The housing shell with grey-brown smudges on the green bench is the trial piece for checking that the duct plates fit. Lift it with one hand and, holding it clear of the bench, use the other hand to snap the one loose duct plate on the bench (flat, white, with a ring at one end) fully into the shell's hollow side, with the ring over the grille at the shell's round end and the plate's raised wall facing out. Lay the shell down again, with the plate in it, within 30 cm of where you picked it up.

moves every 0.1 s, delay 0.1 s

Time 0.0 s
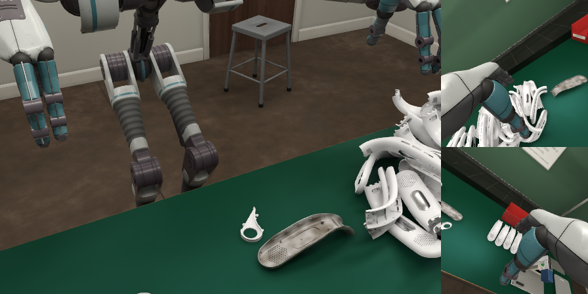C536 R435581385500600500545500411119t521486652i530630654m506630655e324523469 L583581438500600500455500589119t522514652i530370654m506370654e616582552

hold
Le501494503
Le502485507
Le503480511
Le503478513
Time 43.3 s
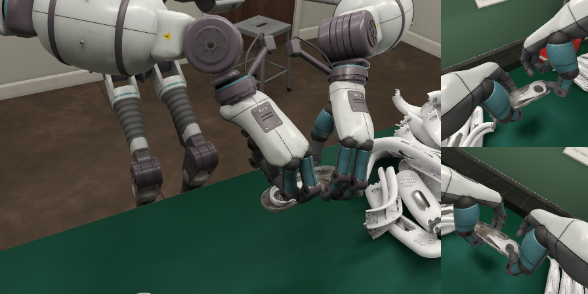C536 R525615381511599512558503419026t524526634i525591635m508554593e390550422 L543620390472595486469505595047t521477653i530408655m506411655e605578526

R479492487514509497500e486509500
R476495486515510497500
R477495487515510498500
R478493487514509498500
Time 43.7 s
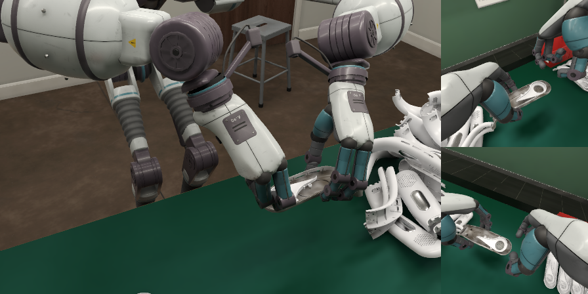C536 R516611376518593531546520414026t524526634i525591635m508554593e385553422 L543620390472595486469505595047t521477653i530408655m506411655e605578526

R480494489514508498500
R483496491511507498500
R489498493507505499500
R495499497
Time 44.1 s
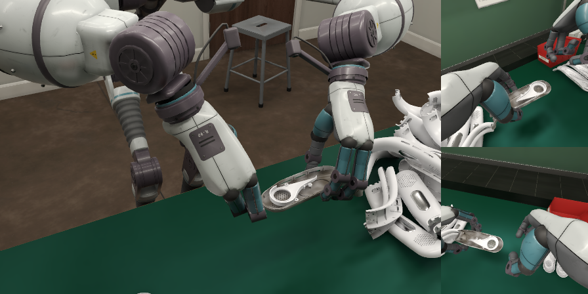C536 R508609372525586545537534414026t524526634i525591635m508554593e381555422 L543620390472595486469505595047t521477653i530408655m506411655e605578526

R499499499501501500500
hold
R500500500
hold
hold
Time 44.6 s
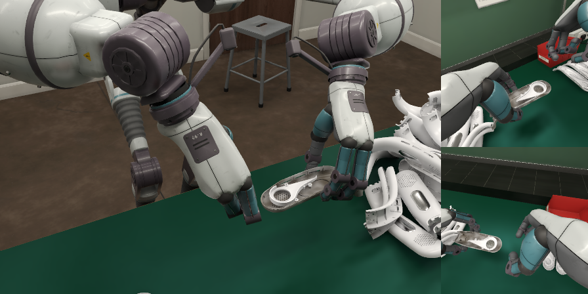C536 R507608372526585546536536414026t524526634i525591635m508554593e380555422 L543620390472595486469505595047t521477653i530408655m506411655e605578526

hold
Rt500498504i499504506m500500505
Rt500488514i500516516m499502524
Rt502473519i502530518m498527550
Rt501468513i504528511m497567553
Rt499475504i506520501m499564533
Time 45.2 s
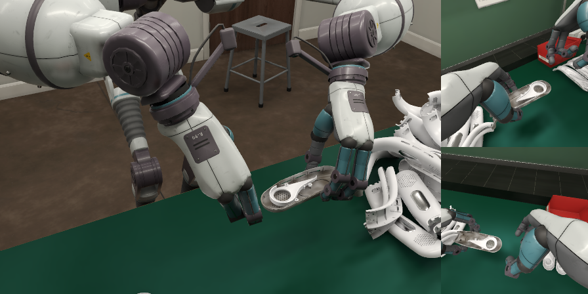C536 R507609372526585546536536414040t524518644i524603648m508554610e380555422 L543620390472595486469505595047t521477653i530408655m506411655e605578526

Rt496488500m500545510
Rt497494499m500520500
hold
Rt500503501i500502499m500499499
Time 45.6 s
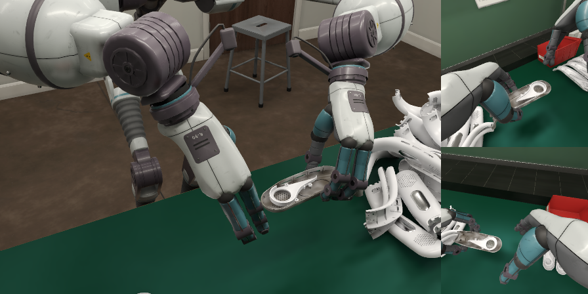C536 R507609372526585546536536414118t522487652i530625655m506626655e380555422 L543620390472595486469505595047t521477653i530408655m506411655e605578526

R500501500502501500500t500507501i500498499m500492499
R499503499505503499500t500510501i500496499m500489500
R499505499508505498500t499511500i500492499m500489500
R499506498511507498500t499510500i500491500m500490501
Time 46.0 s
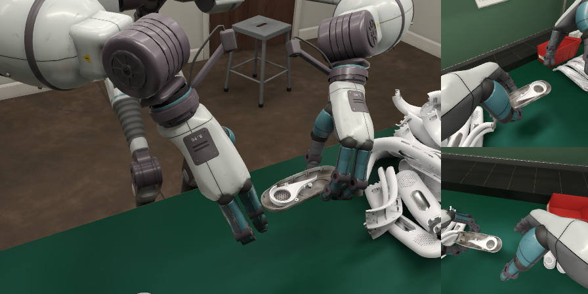C536 R507609372527583548534538414107t522494653i530621655m506621654e380555422 L543620390472595486469505595047t521477653i530408655m506411655e605578526

R499507498513509498500t500510500i500490500m500490500
R499508499514509497500t500510500i500490500m500489500e501513497
R498508499515510497500t500511500i500490500m500489500e500514497
R498508499515510497500t500511500i500490500m500489500e498513499
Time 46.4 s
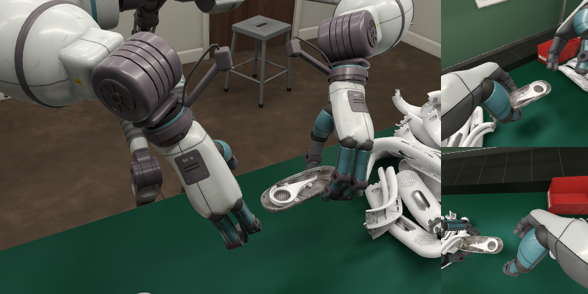C536 R507611371536572559526553419081t522507653i530609655m506608654e381559421 L543620390472595486469505595047t521477653i530408655m506411655e605578526

R498509499515510497500t500510500i500489500m500490500e499514498
R499508499515510497500t500508500i500495500m500495500
R498509499515510497500t500502500i500495500m500496500
R498507499514509497500t500502500
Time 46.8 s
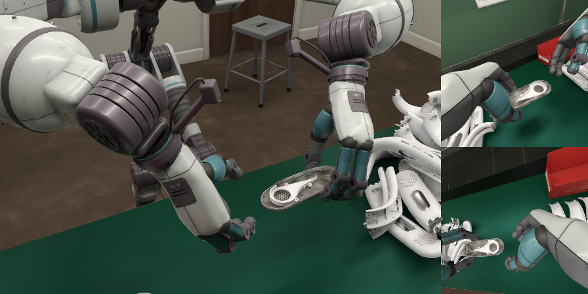C536 R507615372549556567517569430056t521519653i530597655m506596655e381565420 L543620390472595486469505595047t521477653i530408655m506411655e605578526

R497509500515509497500t500500499
R498509500515510497500t500502500i500498500m500499500
R499509500515510497500i500499500m499500500
R499509500515510497500m500501500
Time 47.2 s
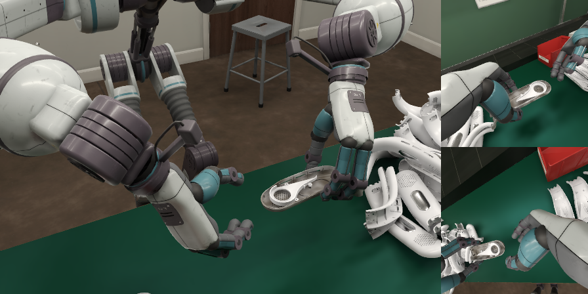C536 R507617371559541570512581443053t521521653i530594655m506594655e379570420 L543620390472595486469505595047t521477653i530408655m506411655e605578526

R499508500515510497500
R498509501514510497500
R498508501514509497500
R498509501515509497500m500499500
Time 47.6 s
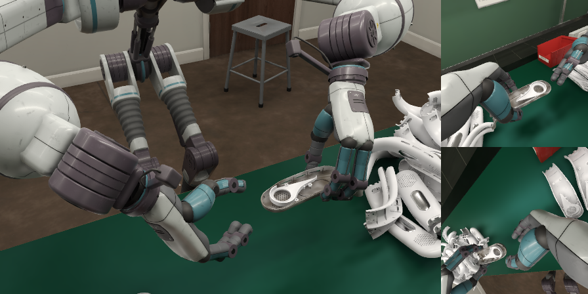C536 R507620371571523567508592461052t522522653i530593655m506594655e377575420 L543620390472595486469505595047t521477653i530408655m506411655e605578526

R499508501515510497500
R501508502514510497500
R505507504513509497500
R510506507513508498500
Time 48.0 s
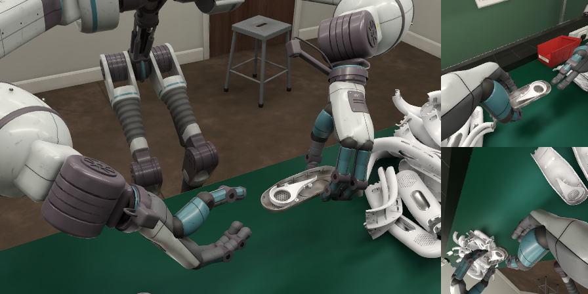C536 R507623372581504558508598482051t522522653i530593655m506594655e374580421 L543620390472595486469505595047t521477653i530408655m506411655e605578526

R516505510511507498500
R519503511508506498500e502509500
R516502510506504499500
R511501507504502499500
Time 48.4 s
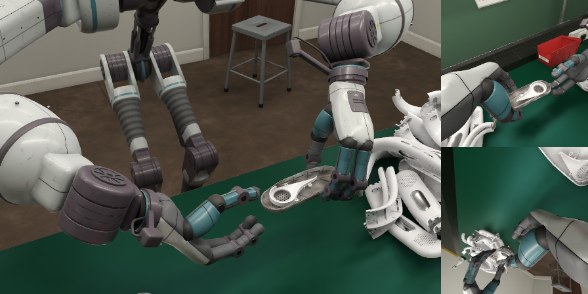C536 R514624375587493549510599497051t522522653i530593655m506593655e374584421 L543620390472595486469505595047t521477653i530408655m506411655e605578526

R506501503
hold
hold
hold
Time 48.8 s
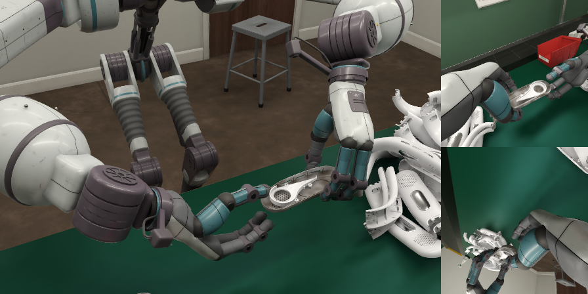C536 R517625377588490547511599501051t522522653i530593655m506593655e375585421 L543620390472595486469505595047t521477653i530408655m506411655e605578526

R504499502500501500500t500504500i500496500m500496500
R509498504i500497500m500498500
R516497508t501518497i500488498m500494499
R521497510500500501500t500502500i500498500m500498500
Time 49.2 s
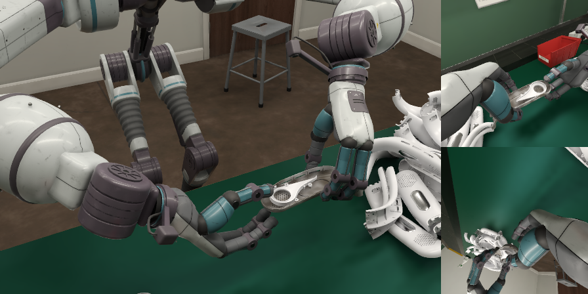C536 R519624378588490546511599501044t522526653i530590655m506591655e375585421 L543620390472595486469505595047t521477653i530408655m506411655e605578526

R523497511t500508498i500494499m500496499
R521497510t499494501i500504501m500501500
R516498508
R510499505501501500500
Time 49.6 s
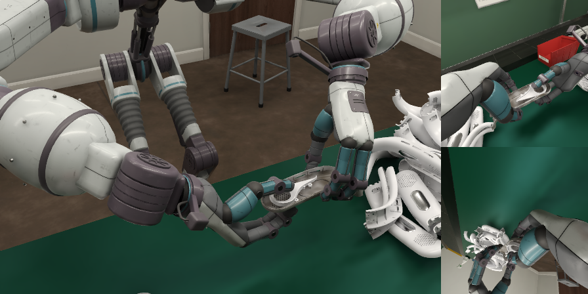C536 R528623383588491546510599501036t521531652i530586654m506588654e380583420 L543620390472595486469505595047t521477653i530408655m506411655e605578526

R504499503
hold
R500500500
Rt500502500i500497500m500499500
Rt500505500i500494500m500496500
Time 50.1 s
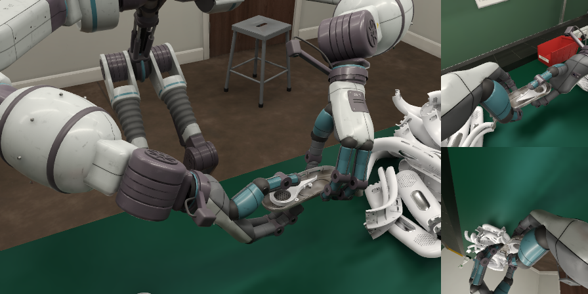C536 R530623384589490545510599502041t521528653i530588655m506589654e382583419 L543620390472595486469505595047t521477653i530408655m506411655e605578526

Ri500494500
Rt500504500i500494500m500496501
Rt500504500i500494500m500496500
Ri500494500m500495500
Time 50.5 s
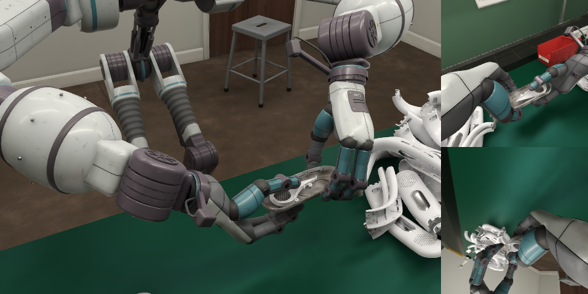C536 R530623384589490545510599502029t521533653i530581655m506585655e382583419 L543620390472595486469505595047t521477653i530408655m506411655e605578526

Rt500504500i500494500m500495500
Rt500504500i500494500m500495500
Rt500504500i500494500m500495500
Rt500504500i500493500m500495500
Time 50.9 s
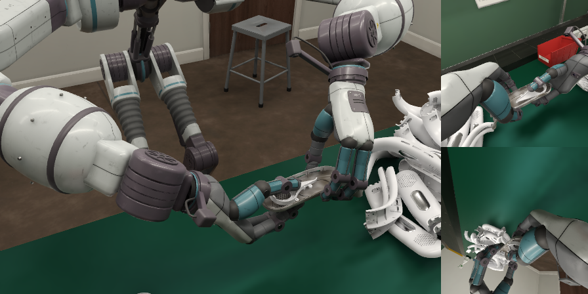C536 R530623384589490545510599502018t521538653i530574655m506578654e382583419 L543620390472595486469505595047t521477653i530408655m506411655e605578526

Rt500499500i500499499m500495500
Ri500500499m500495500
Rm500495500
Rm500495500
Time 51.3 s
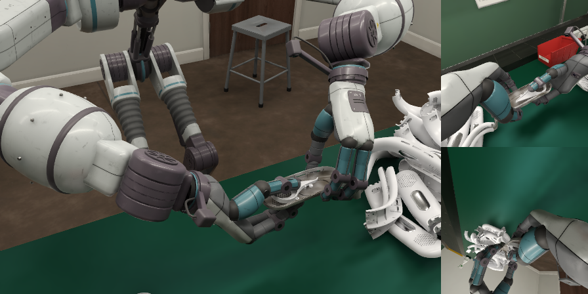C536 R530623384589490545510599502015t521537653i530572655m506572655e382583419 L543620390472595486469505595047t521477653i530408655m506411655e605578526

Rm500495500
Rt501506499i500497499m500499499
Rt502520494i500488496m500496497
Rt504534487i499479491m500491494
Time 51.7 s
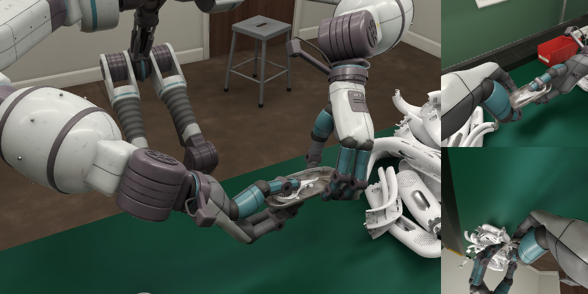C536 R530623384589490545510599502012t521538653i530570654m506569655e382583419 L543620390472595486469505595047t521477653i530408655m506411655e605578526

Rt506542481i499474487m501486492
Rt506539482i499474487m501486493
Ri500473487m501485493
Lt499496500i500504500
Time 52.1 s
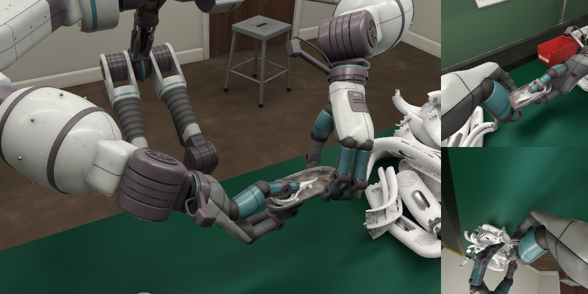C536 R530623384589490545510599502005t520544652i531569654m506569654e382583419 L543620390472595486469505595048t521477653i530407655m506411655e605578526

hold
hold
hold
hold
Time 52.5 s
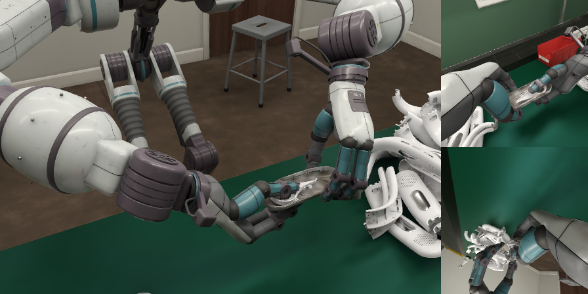C536 R530623384589491545510600501004t520544651i529569654m505568654e382583419 L543620390472595486469505595048t521477654i530407655m506411655e605578526

hold
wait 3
Rt507537483m502485492
hold
hold
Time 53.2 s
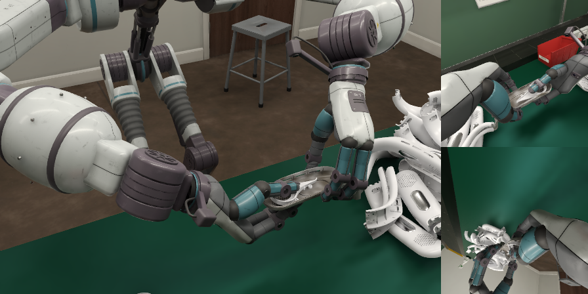C536 R530623384589491545510599501004t520544651i529569654m506568654e382583419 L543620390472595486468505595048t521477654i530407655m506411655e605578526

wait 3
Ri499473486
hold
hold
Rt506537483
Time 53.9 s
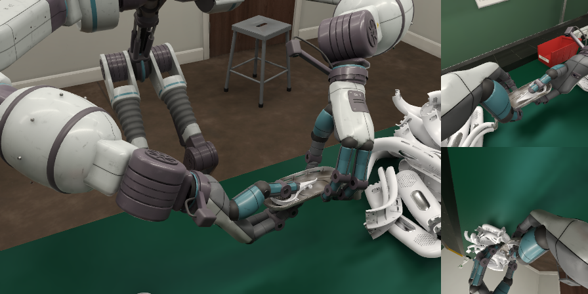C536 R530623384589491545510600501004t521544652i531568654m507568654e382583419 L543620390472595486468505595048t521477654i530407655m506411655e605578526

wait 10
Ri497473486
Rt507537483
hold
hold
